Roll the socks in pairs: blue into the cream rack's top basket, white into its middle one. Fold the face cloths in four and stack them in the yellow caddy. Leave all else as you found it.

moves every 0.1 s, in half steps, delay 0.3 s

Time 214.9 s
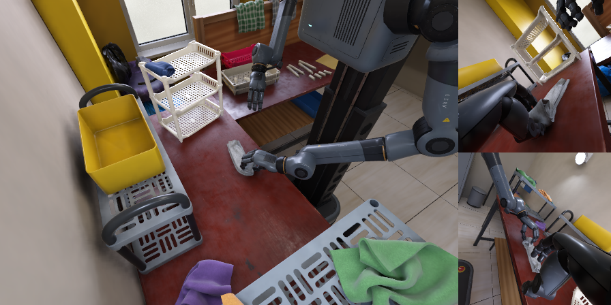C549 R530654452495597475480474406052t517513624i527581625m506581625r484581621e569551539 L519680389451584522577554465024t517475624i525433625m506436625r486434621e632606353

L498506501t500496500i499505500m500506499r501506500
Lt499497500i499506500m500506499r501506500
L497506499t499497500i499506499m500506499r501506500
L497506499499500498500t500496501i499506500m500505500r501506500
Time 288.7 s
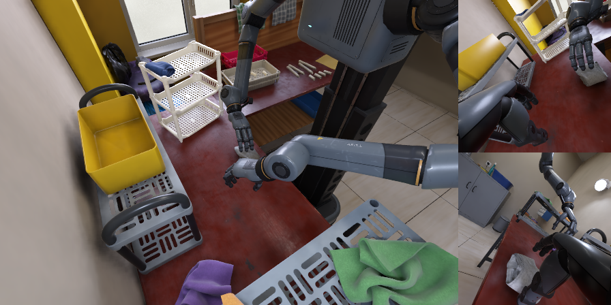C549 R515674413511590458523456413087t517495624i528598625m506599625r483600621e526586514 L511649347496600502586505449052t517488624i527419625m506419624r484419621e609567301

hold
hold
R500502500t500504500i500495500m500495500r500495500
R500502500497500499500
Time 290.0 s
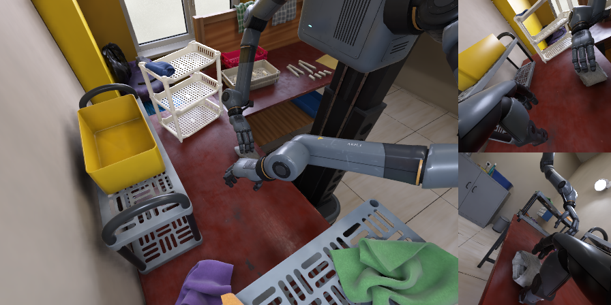C549 R515677413512589456523455414072t517501624i527589625m506589625r484589621e527587513 L511649347496600502586505449052t517488624i527419625m506419624r484419621e609567301

Rt500505500i500495500m500495500r500495500
R500510500495500498500t500505500i500495500m500495500r500495500
Rt500506500i500495500m500495500r500495500
R501510497t500505500i500495500m500495500r500495500
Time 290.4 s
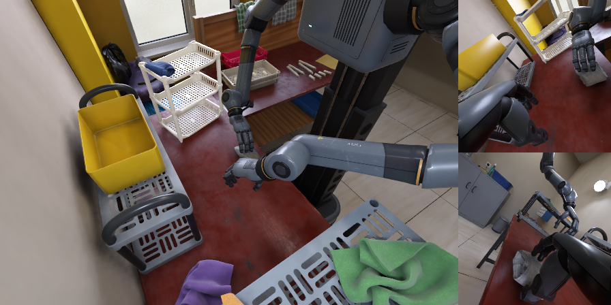C549 R515678413511589456523454414061t517505623i527583625m506583625r484583621e528588512 L511649347496600502586505449052t517488624i527419625m506419624r484419621e609567301

Rt500505500i500495500m500495500r500495500
R501508497496500500500t500505501i500495500m500495500r500495500
R499508498495500498500i499495500m500495500r500495500
R500508500t500503501i499495500m500495500r500495500
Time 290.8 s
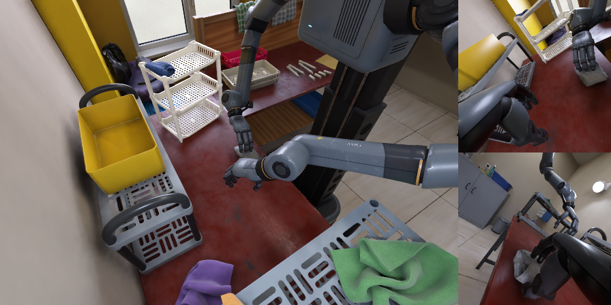C549 R515679413512588454522453415046t517514623i526577625m506576625r485577621e528589512 L511649347496600502586505449052t517488624i527419625m506419624r484419621e609567301

Rt500504500i499494500m500495500r500495500
R500508500497500499500t500504500i499494500m500494500r500495500
Rt500504500i499494500m500494500r500495500
R501506497497500499500t500503500i499494500m500494500r500495500
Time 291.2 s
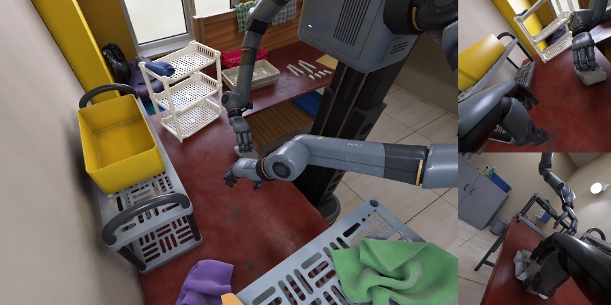C549 R515679413513587453522451416034t517520624i526571625m506570625r485571621e529590511 L511649347496600502586505449052t517488624i527419625m506419624r484419621e609567301

R502506499t500504500i499494500m500494500r500495500
R500506500498500501500t500504500i499494499m500494499r500495500
R500506500497500499500i499493499m500494499r500494500
R500506500497500499500t500503500i499494499m500494499r500494500
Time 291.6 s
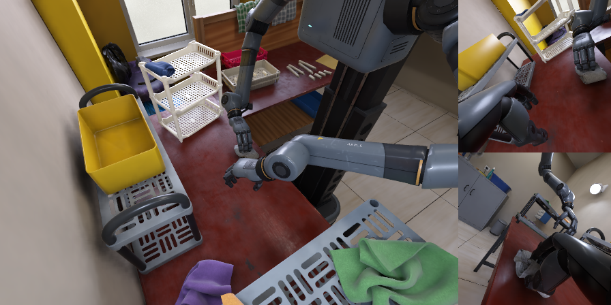C549 R515680413513587452522450416022t517525623i525564625m506564625r486565621e529590511 L511649347496600502586505449052t517488624i527419625m506419624r484419621e609567301

Rt500503500m500495500r501494500
Rt500504500i499495500m500494500r501494500
Rt500499500i499494500m500494499r501494500
Ri499493499m500493499r501494499
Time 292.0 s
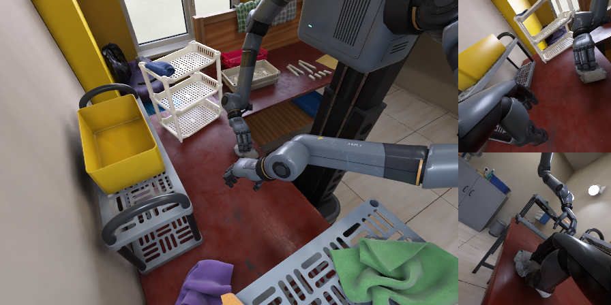C549 R515680413513586450522448417012t517529623i525558625m506558625r486558621e530591510 L511649347496600502586505449052t517488624i527419625m506419624r484419621e609567301

Ri499491499m500497499r501493499
Rt500502500i499494499
Rt500507499i500494498m500497498
Rt500511498i499492497m500495498
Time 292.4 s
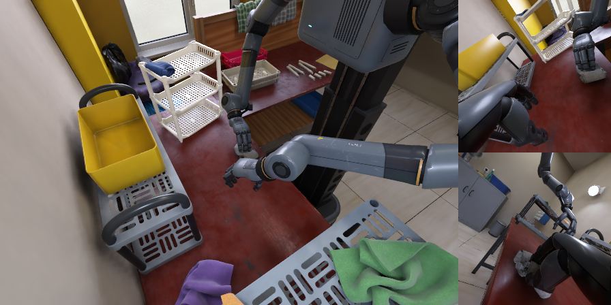C549 R515680413513586450522448417010t517528623i524556626m506555626r487552621e530591510 L511649347496600502586505449052t517488624i527419625m506419624r484419621e609567301

Rt501513497i499491496m500494497
hold
Rt501513497
hold
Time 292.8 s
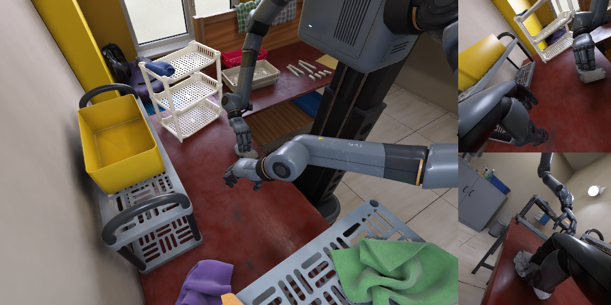C549 R515680413513586450522448417009t517529624i524554626m506555626r487549621e530591510 L511649347496600502586505449052t517488624i527419625m506419624r484419621e609567301

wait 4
Re486494498
Re465484497
Re455478495
Ri499490497e452476493
Re452476488
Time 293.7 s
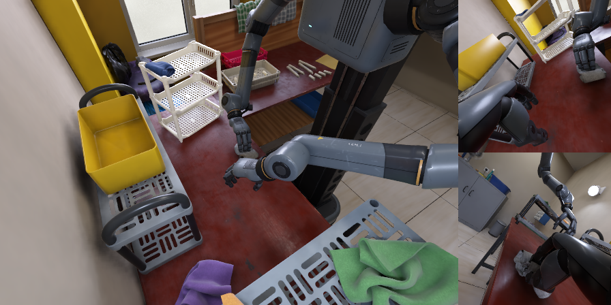C549 R515680413513586450522448417008t517530624i524555626m506555625r487549621e529590510 L511649347496600502586505449052t517488624i527419625m506419624r484419621e609567301

Rm500494498e453476485
Re451476482
Re452476479
Rt501513497i499490496m500493497e454476474
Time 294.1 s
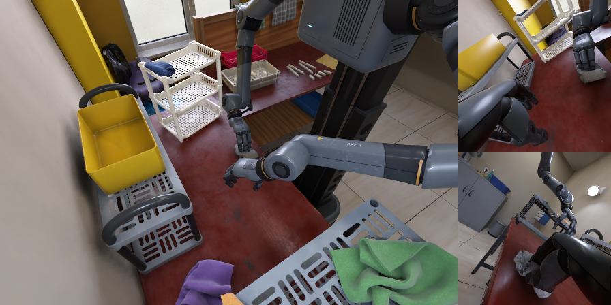C549 R515680413513586450522448417008t517530624i524555626m506555625r487549621e519585509 L511649347496600502586505449052t517488624i527419625m506419624r484419621e609567301

R498504501e454476469
Re455476468
R497492499500500500500
R496474496498502501500
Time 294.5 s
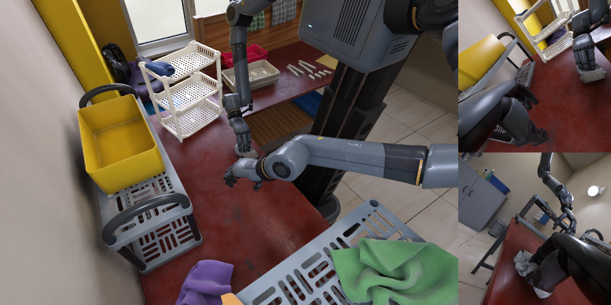C549 R516680413514585450522448417008t517530624i524554626m506555626r487549621e509580505 L511649347496600502586505449052t517488624i527419625m506419624r484419621e609567301

R494450492496504500500i499490497
R492432488495508498500
R487428482493516499500
R485432478493522499500i499490496
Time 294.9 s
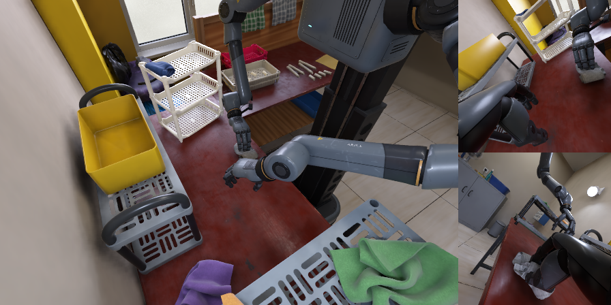C549 R515677412513585449521448418008t517529624i524554626m506554626r487548621e503573504 L511649347496600502586505449052t517488624i527419625m506419624r484419621e609567301

R483440479493528499500t501514496
R481448480491532500500e545502542
R479456484491534500500e552512537
R476462487492534502500i499490497e558516536
